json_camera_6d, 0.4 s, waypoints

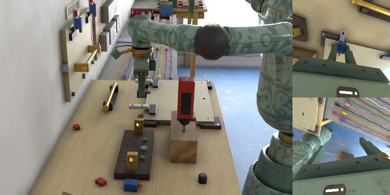R 154 -384 1754, 0 93 37, -51 -32 80, 110. L -14 -20 1370, 0 92 38, 4 -38 92, 23. Base. Camera 593, 0 -92 -38
{"right": {"position": [0.154, -0.384, 1.754], "rotation": [-0.859, 0.194, -0.474, -0.512, -0.320, 0.797], "gripper": 0.110}, "left": {"position": [-0.014, -0.020, 1.370], "rotation": [-0.999, -0.018, 0.040, 0.044, -0.381, 0.923], "gripper": 0.023}, "base": [0.000, 0.000, 0.000]}

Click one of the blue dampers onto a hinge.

{"right": {"position": [0.154, -0.384, 1.754], "rotation": [-0.859, 0.194, -0.474, -0.512, -0.320, 0.797], "gripper": 0.110}, "left": {"position": [-0.014, 0.005, 1.380], "rotation": [-0.999, -0.014, 0.032, 0.035, -0.381, 0.924], "gripper": 0.017}, "base": [0.000, 0.000, 0.000]}
